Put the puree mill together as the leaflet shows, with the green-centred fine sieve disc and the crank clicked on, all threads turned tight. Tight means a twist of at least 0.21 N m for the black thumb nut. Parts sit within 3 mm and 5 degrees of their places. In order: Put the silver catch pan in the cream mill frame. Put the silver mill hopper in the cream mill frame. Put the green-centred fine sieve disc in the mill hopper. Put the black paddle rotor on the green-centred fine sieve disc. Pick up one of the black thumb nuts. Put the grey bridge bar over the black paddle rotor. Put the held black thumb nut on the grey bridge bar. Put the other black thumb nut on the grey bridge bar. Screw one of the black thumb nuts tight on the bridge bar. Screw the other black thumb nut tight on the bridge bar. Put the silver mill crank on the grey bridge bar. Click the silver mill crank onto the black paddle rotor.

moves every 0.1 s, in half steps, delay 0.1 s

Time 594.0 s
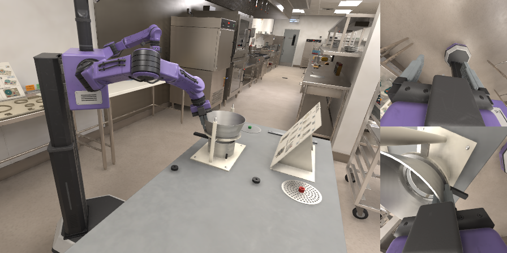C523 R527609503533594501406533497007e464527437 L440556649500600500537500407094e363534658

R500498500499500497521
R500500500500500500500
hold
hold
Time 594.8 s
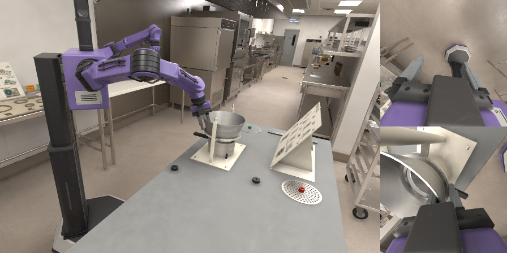C523 R526608503533594501406533497028e464527437 L440556649500600500537500407094e363534658

R470416496500500500532
R466388482501500504500
R462374462500500513500
R463374435499500523500
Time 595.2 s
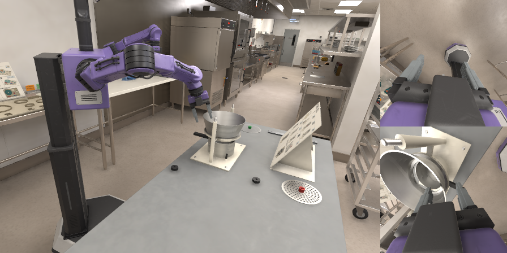C523 R522594502533595502405533497060e461523433 L440556649500600500537500407094e363534658

R466382408497500533500
R468394392498500537500
R469404388499500540500
R474422404498500535500
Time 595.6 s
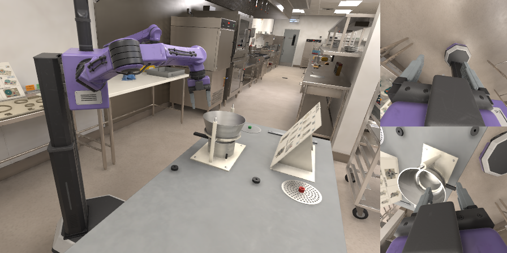C523 R517575487517599501401517497060e452519425 L440556649500600500537500407094e363534658

R480440428499500527500
R486462455498500518500
hold
hold
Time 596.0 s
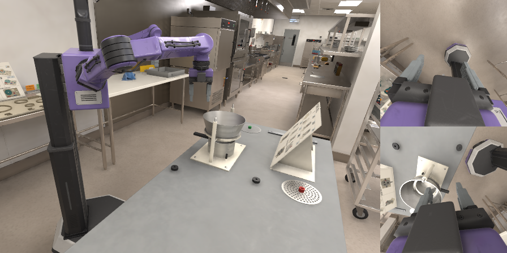C523 R513566475503600501400503497060e448518421 L440556649500600500537500407094e363534658

hold
hold
B501500499
B504500493
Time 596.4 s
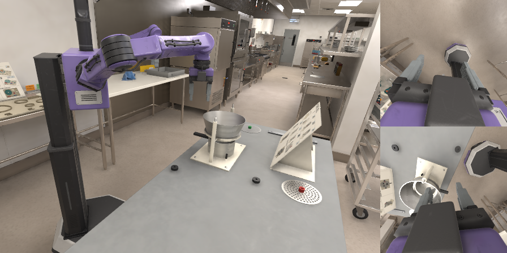C523 R513565475501600500400501497060e448517422 L440556649500600500537500407094e363534658

B510500482
B518500469
R505504498 L507502498 B525499458
B531498447
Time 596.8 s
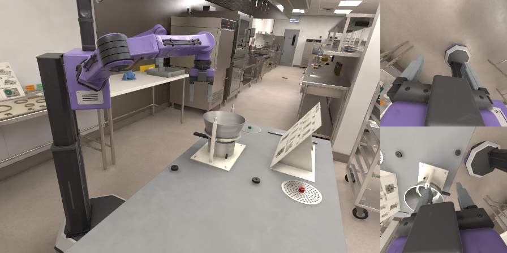C523 R514565468502600500400502503060e447517420 L452556646500600500531500405094e373534659

R504504495 L508502496 B537498438
B541497433
B544497427
R501500498502502501500 B546497424
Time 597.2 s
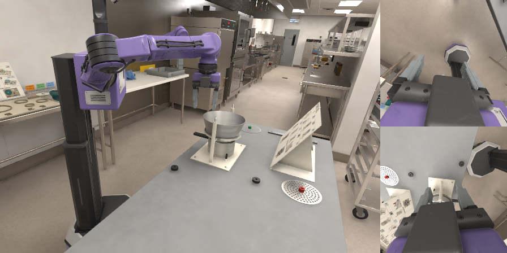C523 R517565445501600500402501522060e442517411 L490557631500600500512500401094e412534660

L503498497 B548497422
B548496421
R499500497500500500500 B546496423
B543497429
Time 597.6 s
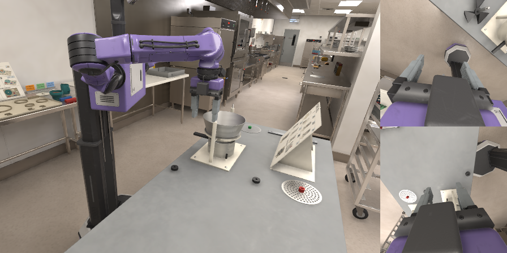C523 R515565416501600500411501545060e433518401 L532557604500600500489500401094e462534650

B540497436
L495498502 B536498442
R499498502 B530498450
L497500503 B524498461
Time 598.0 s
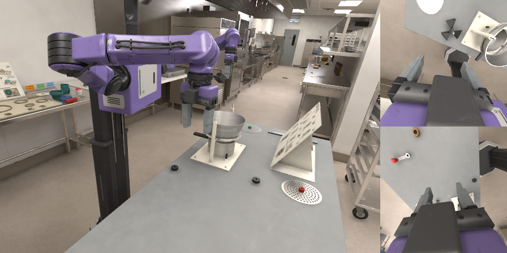C523 R508565394501600500420501561060e424518395 L560556576500600500470500404094e503534633

R499498502 B517499472
L494498504 B510499486
R498496506 L495498509
L495498509
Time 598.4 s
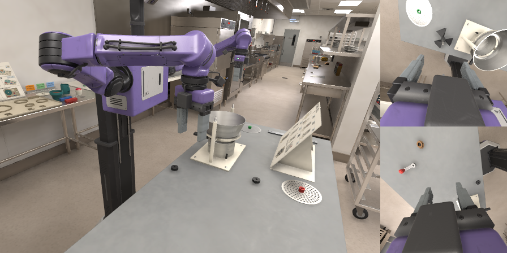C523 R505566386501600500425501566060e420517393 L570557563500600500463500407094e519534623

hold
hold
hold
hold
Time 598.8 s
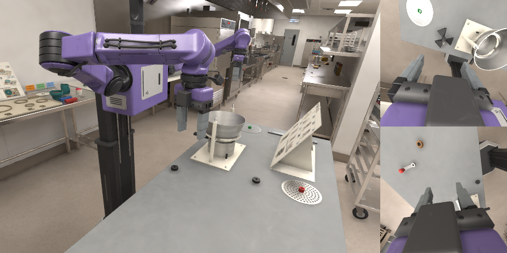C523 R505565387501600500425501566060e420517393 L569556565500600500464500407094e519534623

hold
hold
hold
hold
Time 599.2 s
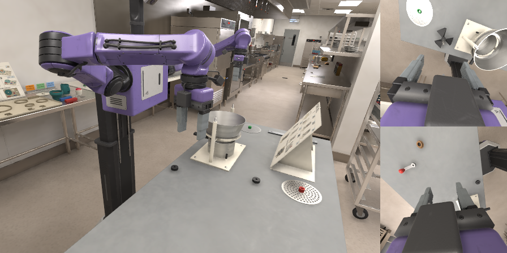C523 R504565387501600500425501566060e420517393 L569556564500600500464500407094e519534623

hold
L507512504500510500461 B500500500
L517526512500524500500
L532554524500548500500
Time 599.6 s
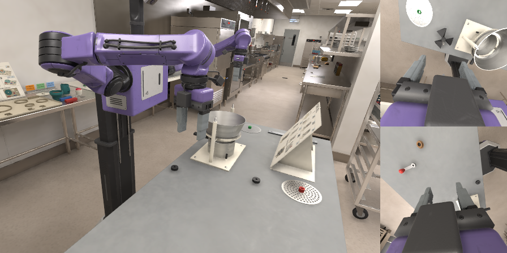C523 R504565387501600500425501566060e420517393 L570557564500600500461500408070e519534623

L549578536500570500500
L565604546500590500500
L574618551500604500500
L579626555500612500500
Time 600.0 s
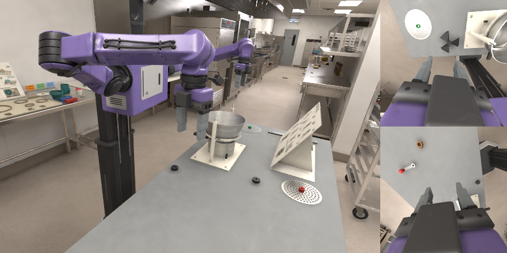C523 R504565387501600500425501566060e420517393 L578570570499600500428500431055e518537625

L580628557501614498500
L579630559499616497500
L580630557499616497500
L582630558501616498500
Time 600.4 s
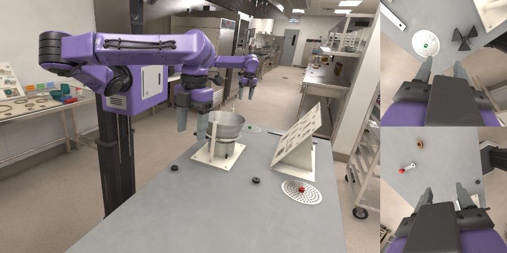C523 R504565387501600500425501566060e420517393 L591591579499600500401499489055e520542624

L582628558501616498500
L577622554501610498500
L568610549499598497500
L553584537499576496500
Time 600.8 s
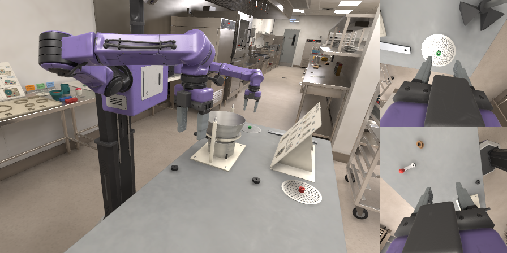C523 R504565387501600500425501566060e420517393 L604612588498600500414499551055e525546618

L537558528499554496500
L520532515501530496500
L511514506501514498500
L504504501
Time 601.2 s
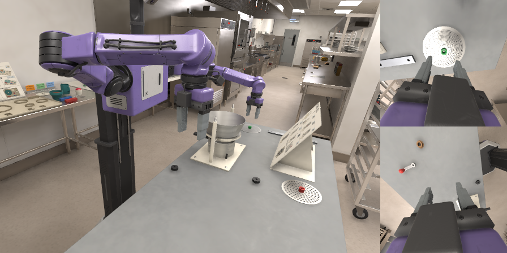C523 R505565387501600500425501566060e420517393 L610622593500600500433500574055e529550611

hold
hold
L500516500
L498534499
L496562499
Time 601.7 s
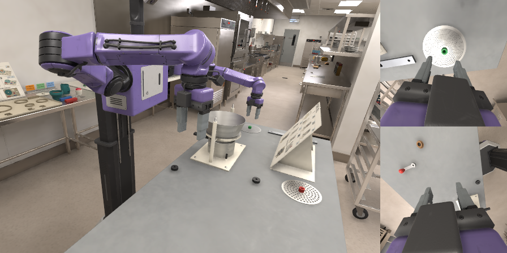C523 R504565387501600500425501566060e420517393 L610623593500600500433500574055e530551611

L496578499e499540489
L496584501
L497576501
L499558502
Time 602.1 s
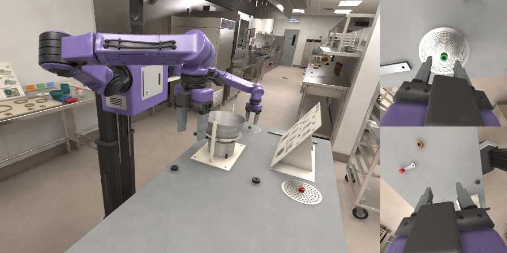C523 R504565387501600500425501566060e420517393 L609634593500600500433500574055e530556609

L500538500
L499520497
hold
L500502500
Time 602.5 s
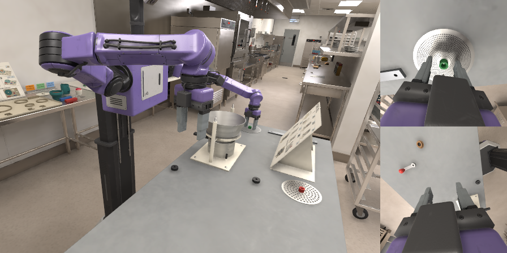C523 R504565387501600500425501566060e420517393 L609642593500600500433500574055e531560606

L499500502501502498460
L499500502500502500460
L500500500500500500460
L500500500500500500478
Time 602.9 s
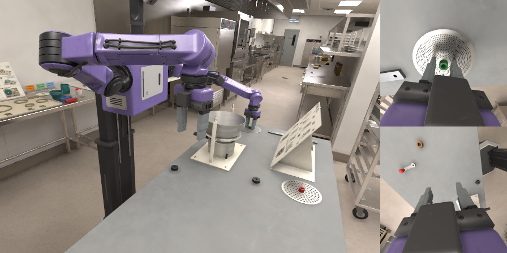C523 R504565387501600500425501566060e420517393 L609642593500600500434500575022e531560607

hold
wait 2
L500486500
L500468500
L496438492500502500500
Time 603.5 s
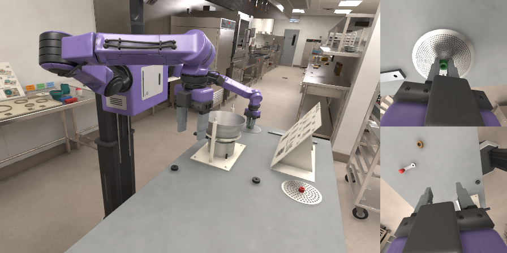C523 R505565387501600500425501566060e420517393 L609641593500600500434500575021e531560607

L487414483500506500500
L476394464500512500500
L463384449500516500500
L453382433499522502500
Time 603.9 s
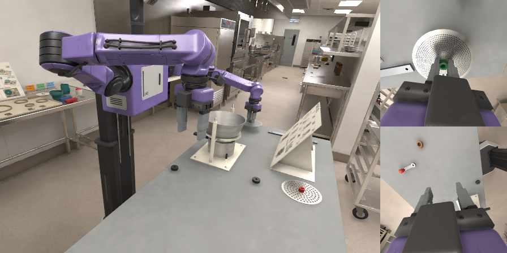C523 R505565387501600500425501566060e420517393 L607628589501600500437500578021e529554612

L446384424499526502500
L441386418499528502500
L440386416499528502500
L438386415499528502500
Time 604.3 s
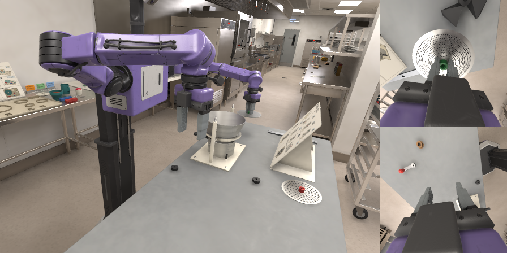C523 R504565387501600500425501566060e420517393 L599609577501600500449500586021e525546617

L439384413499528502500
L439386413499528502500
L440388412499530502500
L436402408500532500500e512470479
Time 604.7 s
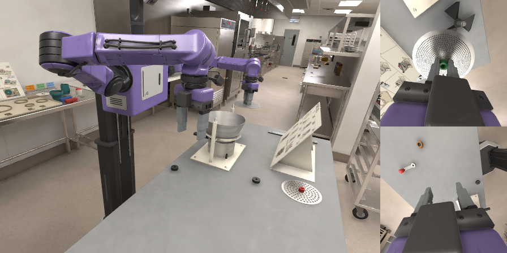C523 R504565387501600500425501566060e420517393 L589590563501600500463500593021e524540618

L432418403500534500500
L426442394500536500500
L421464386499538502500
L416482380499540502500
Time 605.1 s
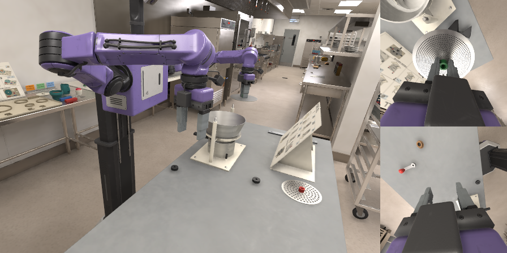C523 R504565387501600500425501566060e420517393 L578578547501600500481500598021e526535614

L413492377499542502500
L412496375500542500500
L411500376500542500500
L415506380500540500500
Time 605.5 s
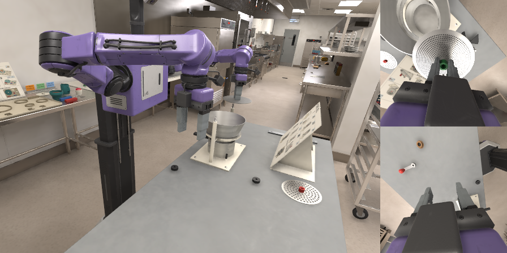C523 R504565387501600500425501566060e420517393 L564576527500600500505500600021e531532605

L419516385499538502500
L432534403497532501500
L446548424497526501500
L466550450498518499500e514530465
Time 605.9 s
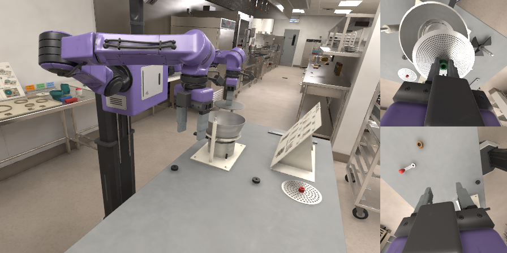C523 R504565387501600500425501566060e420517393 L551579509500600500525500597021e536531593

L480544472
L491528489
hold
L498506499
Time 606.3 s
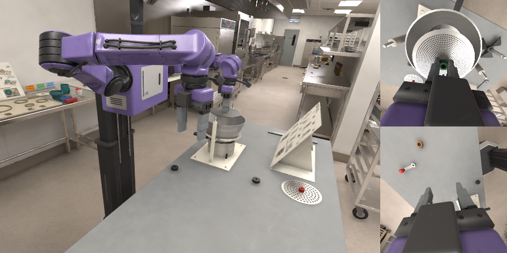C523 R505565387501600500425501566060e420517393 L548586504500600500531500595021e538535588

hold
L500500500
hold
L500506500
L498522499
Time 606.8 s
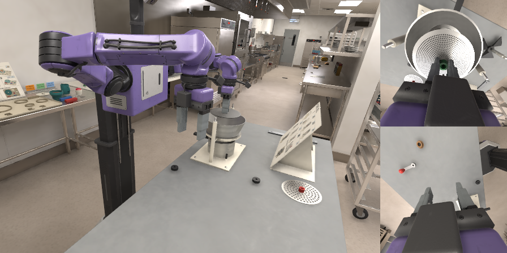C523 R504565387501600500425501566060e420517393 L548587504500600500531500595021e538536588

L497546501
L497570501
L497586501
L497592501
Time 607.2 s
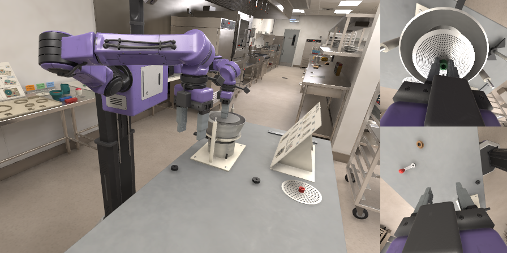C523 R504565387501600500425501566060e420517393 L547595504500600500531500595021e538539588

L497586501
L497574501
L500560500
L500548500
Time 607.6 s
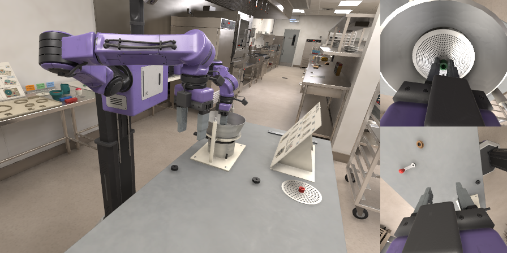C523 R504565387501600500425501566060e420517393 L547609504500600500531500595021e538546588

L500536500
L500524500
L500516500
hold
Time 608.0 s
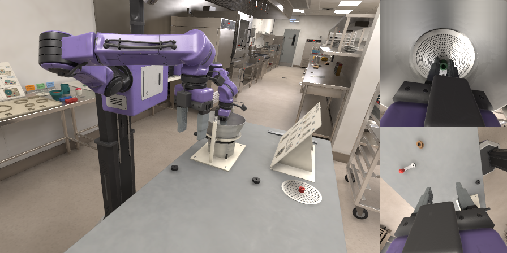C523 R504565387501600500425501566060e420517393 L547615504500600500531500595021e538549587

hold
hold
L497502501500500500521
hold
hold
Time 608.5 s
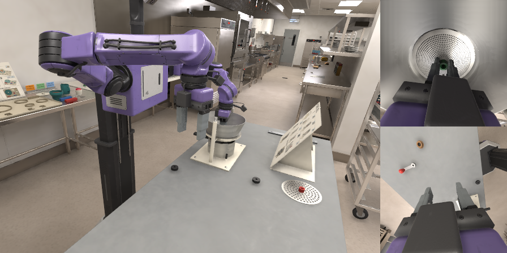C523 R504565387501600500425501566060e420517393 L547615504500600500531500595030e538549587

L500500500
L500498500
L500486500
L500466500
L500430500
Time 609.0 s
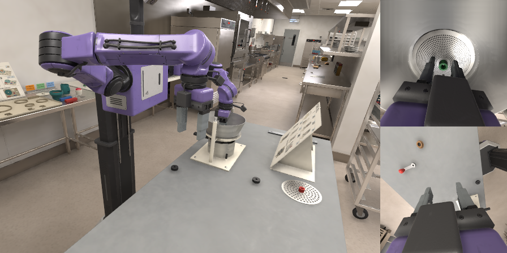C523 R504565387501600500425501566060e420517393 L547615504500600500531500595042e538549587

L501398503500502500506
L503372510
L507362523501506503500e491438520
L516368546501512503500
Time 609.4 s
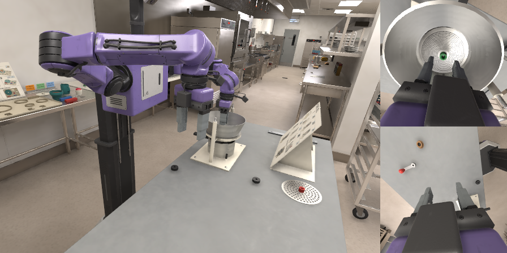C523 R504565387501600500425501566060e420517393 L547601505501600500531500595048e538542588

L528382571502518501500
L544412600500526500500
L558442621500532500500
L565470637500536500500
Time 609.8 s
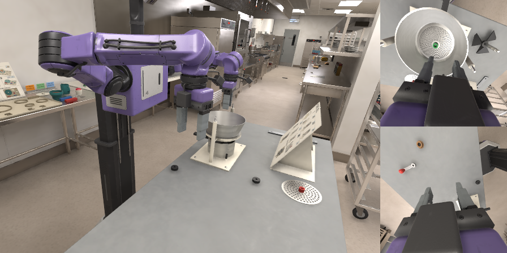C523 R504565387501600500425501566060e420517393 L551581514500600500540500592048e535533597

L568488646502536501500
L562508646502536501500
L552526643502534501500
L537556631502530501500
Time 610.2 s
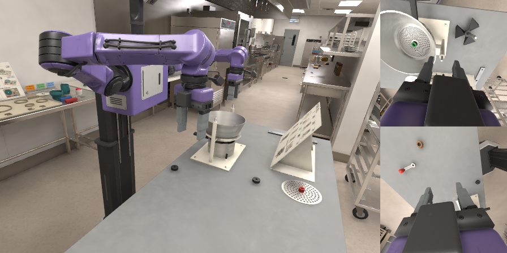C523 R504565387501600500425501566060e420517393 L562577537500600499557500582048e527532613

L523582618502526501500
L508602600502522501500
L497606583502518501500
L490588560500514500500
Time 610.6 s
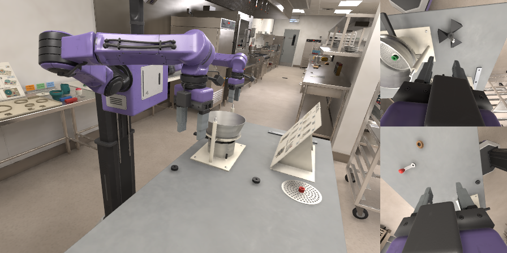C523 R504565387501600500425501566060e420517393 L567589557500600500570500572048e518538625

L488564542
L492534523501504498500
hold
hold
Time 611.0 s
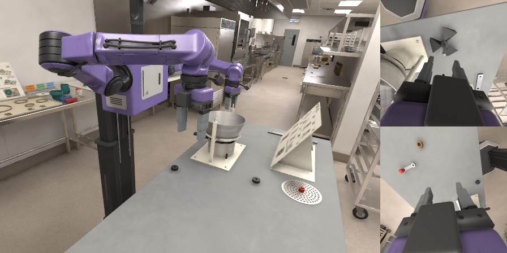C523 R504565387501600500425501566060e420517393 L565601565500600500574500567048e513542630

hold
hold
L499518502
L499538502500502500500
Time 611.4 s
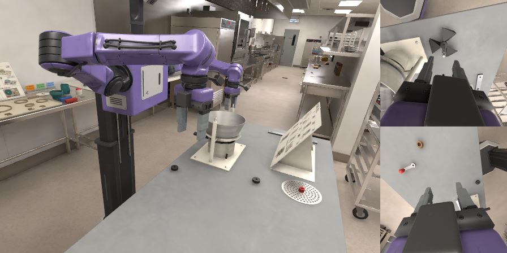C523 R504565387501600500425501566060e420517393 L565601565500600500574500567048e512542631

L499562502
L499578502
L499582502e508520496
L500578500e508520494
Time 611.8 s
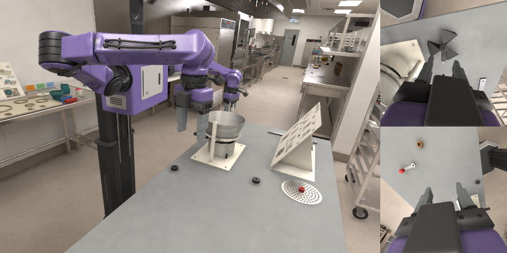C523 R504565387501600500425501566060e420517393 L565612566500600500575500567048e513544630

L500560500e508516496
L500542500
hold
hold
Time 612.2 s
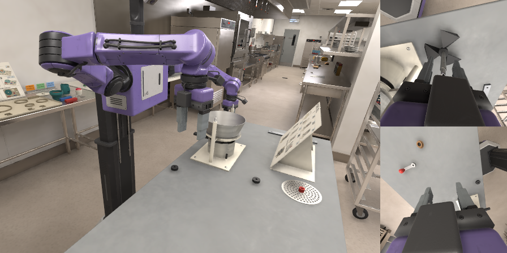C523 R504565387501600500425501566060e420517393 L565621566500600500575500567048e514546629

L500502500
L500502500500500500460
L500500500500500500460
L500500500500500500460
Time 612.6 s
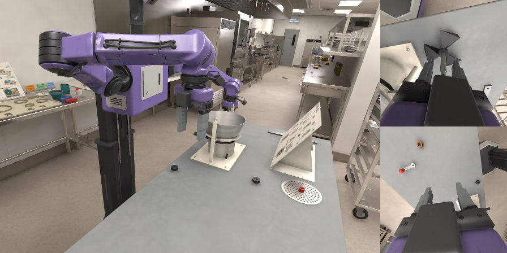C523 R504565387501600500425501566060e420517393 L565622566500600500575500567030e514546629

L500500500500500500485
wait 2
L500486500
L500468500
L501434498
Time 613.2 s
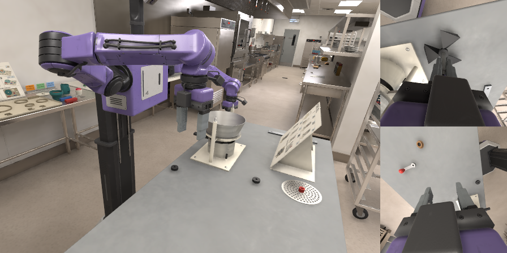C523 R504565387501600500425501566060e420517393 L565622566500600500575500567013e514546629

L501404496500498500500
L503378491
L505360485500496500500
L507352479500496500500
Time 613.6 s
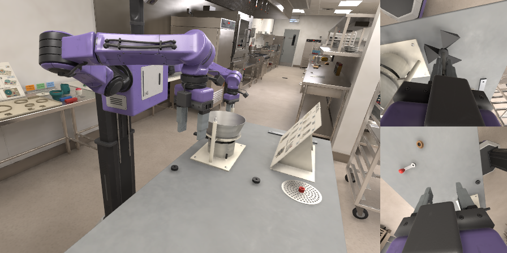C523 R504565387501600500425501566060e420517393 L566609565500600500574500567013e513544630

L508348475499494502500
L509348474
L509348474500494500500
L505354468500494500500e526448462
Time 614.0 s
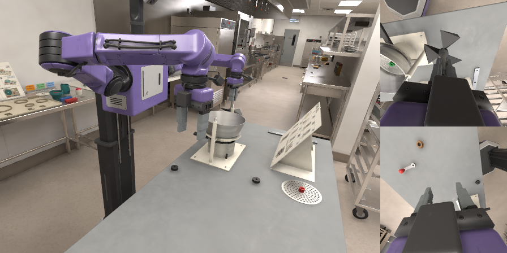C523 R504565387501600500425501566060e420517393 L567584562500600500572500569013e515537628

L500364458500492500500e528448457
L490392437500486500500
L483422414500480500500
L471454388500474500500
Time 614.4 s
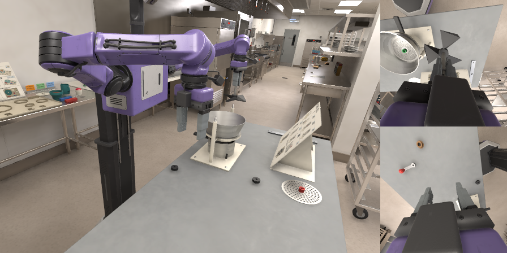C523 R504565387501600500425501566060e420517393 L567562555500600500569500573013e520529621

L459478372500470500500
L448492362500468500500
L440500361498466499500
L435504363498466499500e542500409
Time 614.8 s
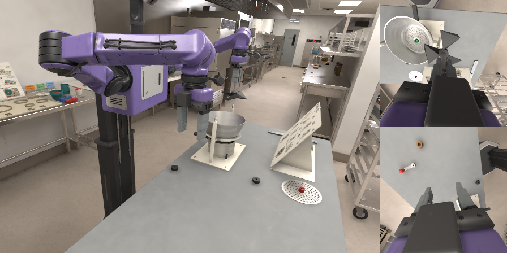C523 R504565387501600500425501566060e420517393 L562556536500600500556500583013e527523609

L435514370498466499500e538506407
L445536384498468499500e536522413
L455560402497474501500
L470584428497480501500
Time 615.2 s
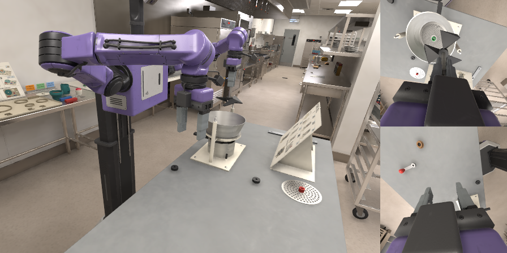C523 R504565387501600500425501566060e420517393 L552558514500600500539500592013e533524593

L482598454
L491588476500494500500
L497568490
L499538497
